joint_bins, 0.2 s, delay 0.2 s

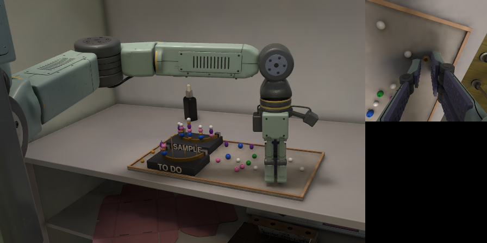R joints -5 95 95 89 85 86 4, 661 -354 33, 0 0 -100, -100 -5 0, 16. Torso joints 487. Base. Camera -147 -409 431, 90 29 -32, 28 -96 -8

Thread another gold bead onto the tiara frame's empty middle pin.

128 128 128 128 128 128 128 19 128 128 128 128
